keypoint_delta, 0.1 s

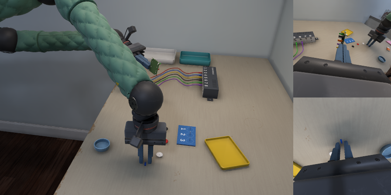R 3 557 570, 0 100 0, -100 0 5, 14. L 10 423 933, 69 25 -68, -70 0 -72, 0. Camera 569, 1 52 85, 100 -1 0

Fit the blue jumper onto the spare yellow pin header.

R500500499487500501514500500 L500500500503500503497500497
